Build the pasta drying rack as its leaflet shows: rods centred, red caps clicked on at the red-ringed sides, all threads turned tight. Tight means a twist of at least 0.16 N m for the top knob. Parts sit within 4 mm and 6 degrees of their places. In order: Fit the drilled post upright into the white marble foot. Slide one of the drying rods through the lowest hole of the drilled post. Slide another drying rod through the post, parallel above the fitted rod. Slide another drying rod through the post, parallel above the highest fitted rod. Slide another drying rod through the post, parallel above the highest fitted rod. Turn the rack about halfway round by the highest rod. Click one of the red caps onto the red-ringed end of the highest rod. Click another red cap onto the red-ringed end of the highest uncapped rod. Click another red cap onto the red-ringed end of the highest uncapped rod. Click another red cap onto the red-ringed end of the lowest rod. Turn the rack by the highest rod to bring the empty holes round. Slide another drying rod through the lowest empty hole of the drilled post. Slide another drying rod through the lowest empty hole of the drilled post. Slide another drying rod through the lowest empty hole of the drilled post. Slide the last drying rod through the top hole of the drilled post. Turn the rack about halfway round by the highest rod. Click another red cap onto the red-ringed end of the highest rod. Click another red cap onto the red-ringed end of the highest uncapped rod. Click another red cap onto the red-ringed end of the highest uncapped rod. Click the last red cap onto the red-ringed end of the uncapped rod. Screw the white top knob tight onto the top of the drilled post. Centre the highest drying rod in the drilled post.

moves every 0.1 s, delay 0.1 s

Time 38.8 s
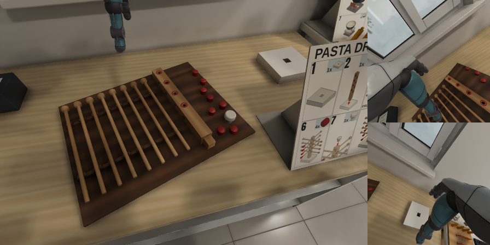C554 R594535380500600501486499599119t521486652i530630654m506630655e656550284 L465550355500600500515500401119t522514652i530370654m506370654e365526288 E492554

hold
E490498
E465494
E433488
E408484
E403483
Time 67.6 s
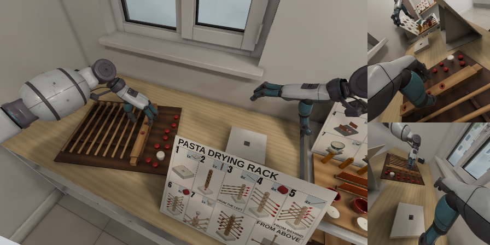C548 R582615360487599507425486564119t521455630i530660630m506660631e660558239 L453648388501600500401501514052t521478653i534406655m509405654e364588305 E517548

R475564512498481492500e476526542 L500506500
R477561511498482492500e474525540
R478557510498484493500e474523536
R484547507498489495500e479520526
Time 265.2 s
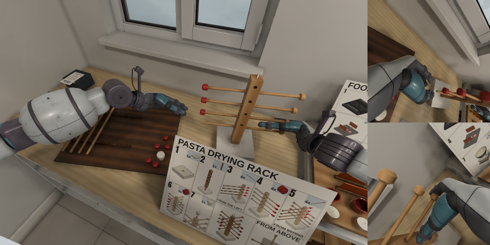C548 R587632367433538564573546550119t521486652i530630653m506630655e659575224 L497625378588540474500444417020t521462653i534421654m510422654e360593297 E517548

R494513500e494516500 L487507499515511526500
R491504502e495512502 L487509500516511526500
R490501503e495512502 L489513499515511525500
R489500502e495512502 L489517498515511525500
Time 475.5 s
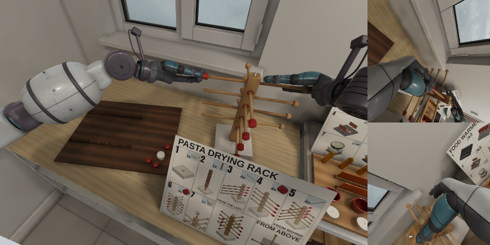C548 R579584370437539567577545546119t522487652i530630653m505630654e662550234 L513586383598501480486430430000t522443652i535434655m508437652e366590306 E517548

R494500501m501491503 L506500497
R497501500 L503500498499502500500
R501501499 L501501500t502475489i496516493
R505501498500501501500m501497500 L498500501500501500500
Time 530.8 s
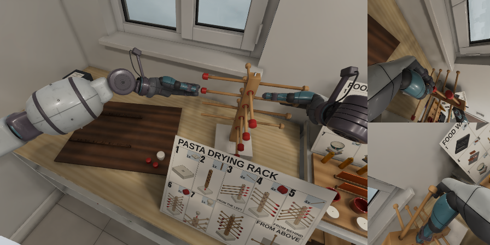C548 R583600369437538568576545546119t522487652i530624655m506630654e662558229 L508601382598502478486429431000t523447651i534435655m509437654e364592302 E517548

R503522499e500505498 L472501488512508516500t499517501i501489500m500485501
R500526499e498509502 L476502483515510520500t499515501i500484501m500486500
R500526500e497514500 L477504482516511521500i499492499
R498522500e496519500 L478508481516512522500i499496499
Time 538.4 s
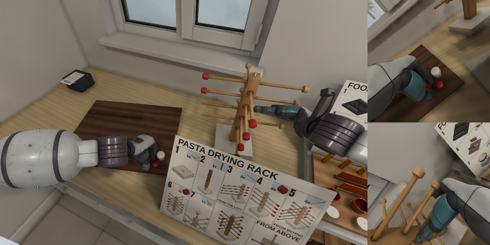C548 R579614370436538567576545547119t522487652i530624655m506630654e659571230 L463664348499600500470500405013t521459653i534425655m509426655e348581288 E517548

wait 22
Lm499504498
hold
hold
hold
hold
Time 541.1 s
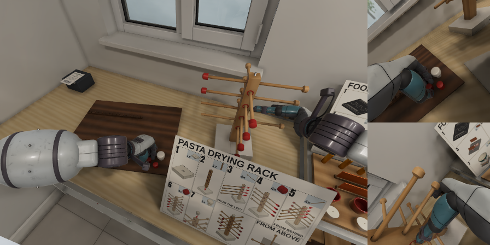C548 R579614370436538567576545547119t522487652i530624655m506630654e659571230 L463664348499600500470500405013t521459653i534425655m508426654e348581288 E517548

Lt501492498
hold
Lt501491498
hold
Li499506498m500504498
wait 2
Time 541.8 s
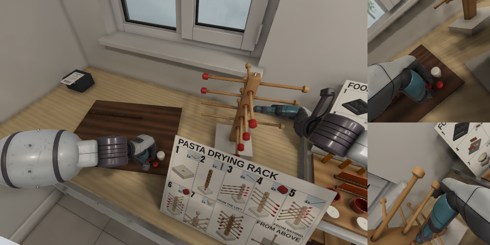C548 R579614370436538567576545547119t522487652i530624655m506630654e659571230 L463664348499600500470500405012t521459653i534425655m508427654e348581288 E517548

hold
Lt501490497
hold
Lt501489497
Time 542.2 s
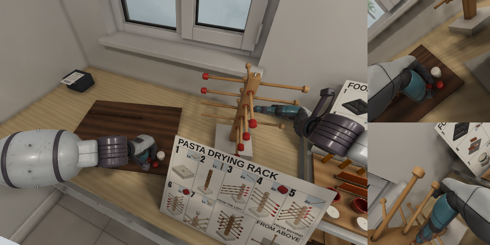C548 R579614370436538567576545547119t522487652i530624655m506630654e659571230 L463664348499600500470500405012t521459653i534426655m508427654e348581288 E517548

hold
hold
hold
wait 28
L501486501
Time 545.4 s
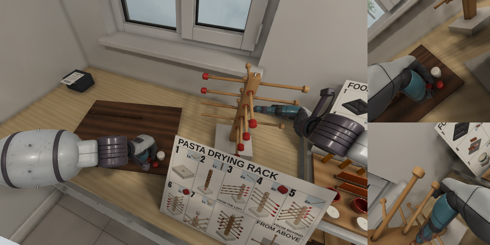C548 R579614370436538567576545547119t522487652i530624655m506630654e659571230 L463664348499600500470500405012t521459653i534426655m508427654e348581288 E517548

L502471502498500498500
L507457509494496492500
L512454516489493486500
L516456522485490481500
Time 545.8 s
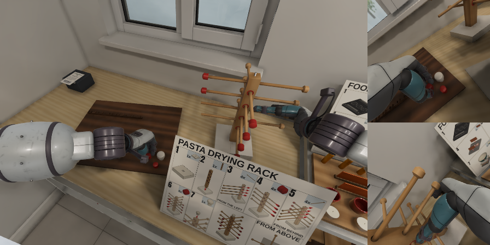C548 R579614370436538567576545547119t522487652i530624655m506630654e659571230 L464655349503600497472498404012t521459653i534426655m508427654e347577289 E517548

L518461524483489479500
L519465524483488478500
L519467524483488478500e504495509
L519471523483488478500
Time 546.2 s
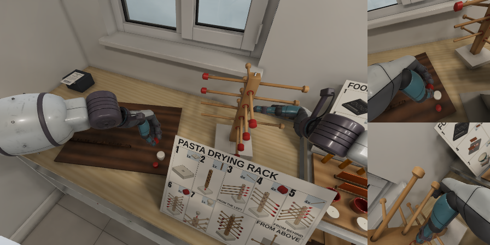C548 R579614370436538567576545547119t522487652i530624655m506630654e659571230 L472638357532592479484483403012t521459653i534426655m508427654e347572292 E517548

L520474523483489478500
L520478523484489478500
L519481523484488478500
L520484522483488478500
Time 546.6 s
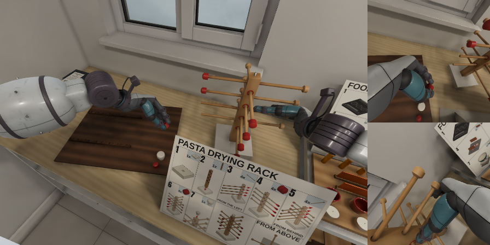C548 R579614370436538567576545547119t522487652i530624655m506630654e659571230 L482626366561572466491464407012t521459653i534426655m508427654e350573295 E517548

L520486521483488478500
L521489521484488478500
L521492521484488478500
L522496520483488478500e514524503
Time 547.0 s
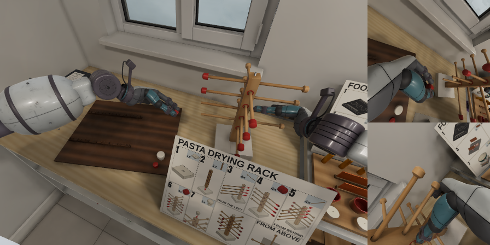C548 R579614370436538567576545547119t522487652i530624655m506630654e659571230 L491619374584541465492446416012t521459653i534426655m508427654e354580297 E517548

L522497519484488479500
L523500515486490482500
L525500510490492486500
L525499503494495492500
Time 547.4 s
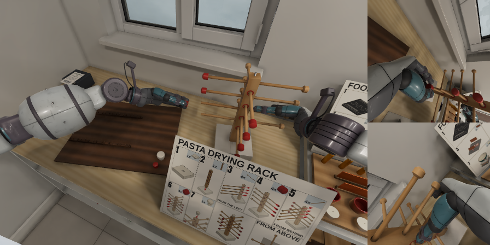C548 R579614370436538567576545547119t522487652i530624655m506630654e659571230 L501616382596509474487432428012t521459653i534426655m508427654e360591299 E517548

L523499498
L514500497
L506500498
hold
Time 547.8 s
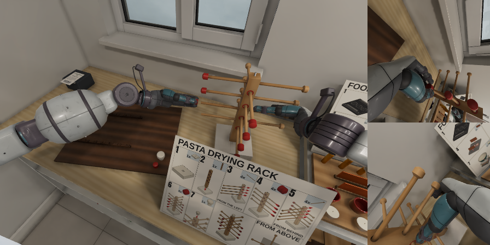C548 R579614370436538567576545547119t522487652i530624655m506630654e659571230 L509616383597501477484429432012t521459653i534426655m508427654e365596301 E517548

hold
hold
hold
hold
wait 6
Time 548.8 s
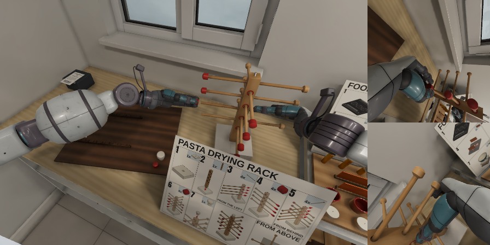C548 R579614370436538567576545547119t522487652i530624655m506630654e659571230 L509616383597501478485429431012t521459653i534426655m508427654e365596301 E517548

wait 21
Lt502490498i499507498m500503499
hold
hold
hold
hold
hold
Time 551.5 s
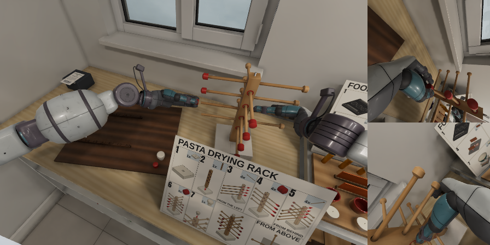C548 R579614370436538567576545547119t522487652i530624655m506630654e659571230 L509616383597501478485429431012t521459653i534426655m508426654e365596301 E517548

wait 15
R499500500 L503500497500497500500
L507499494500495500500
R499500500 L510499494
L510500497500499499500e503500504
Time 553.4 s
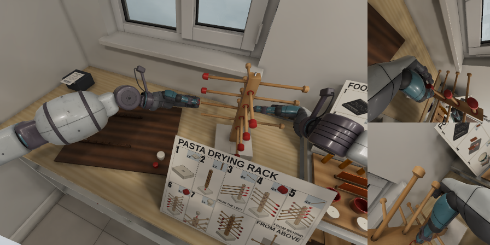C548 R579614370436538567576545547119t522487652i530624655m506630654e659571230 L511615381598501482488429431012t521459653i534426655m508426654e365595301 E517548

L509503500500501498500
R500500501 L506504502500501498500
L503504502499501498500
hold
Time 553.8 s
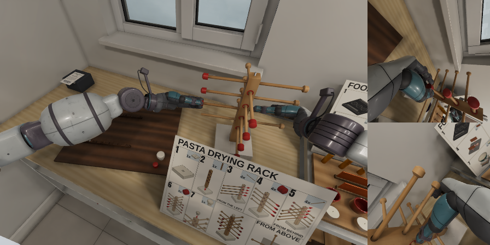C548 R579614370436538567576545547119t522487652i530624655m506630654e659571230 L514616381598499481486429431012t521459653i534426655m508426654e367596302 E517548

hold
hold
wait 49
Lt503489497
hold
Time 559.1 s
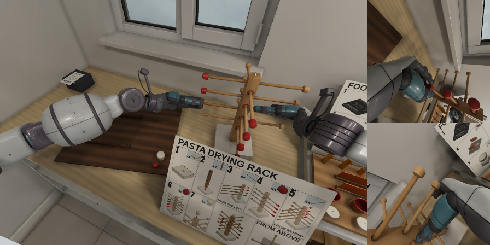C548 R579613370436538567576545547119t522487652i530625655m506630654e659571231 L514616382598498481485429431012t521459653i534426655m508426654e367597302 E517548

hold
hold
Lt501494499i499505499m500502500
Lt500499500i500501500m500501500
